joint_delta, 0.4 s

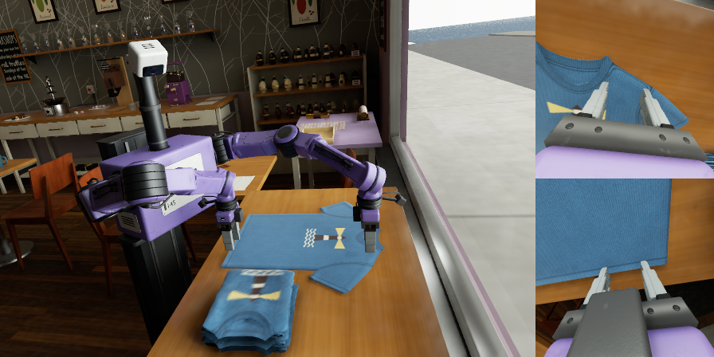R joints 112 10 72 123 -56 -79 107, 273 36 846, 0 0 -100, 40 -92 0, 56. L joints 100 17 58 44 -34 -93 -107, 669 211 846, 0 0 -100, 41 -91 0, 56. Torso joints 665. Base. Camera 1024 -699 1444, -58 74 -35, 81 58 -11

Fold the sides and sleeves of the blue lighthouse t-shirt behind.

R472486466495445529505500 L470489494482487531482500 T501 B500500500
